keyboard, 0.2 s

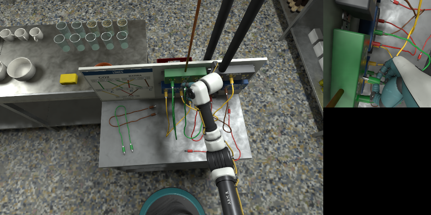R 98 870 436, -76 52 39, 51 85 -15, 2, tips 18 34 106, 18 57 108, 7 45 62, -11 43 55, -22 42 51. Base. Camera 2003, -1 93 36, 100 1 0

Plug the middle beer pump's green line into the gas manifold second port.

> r1 w4 i4 q2 x2
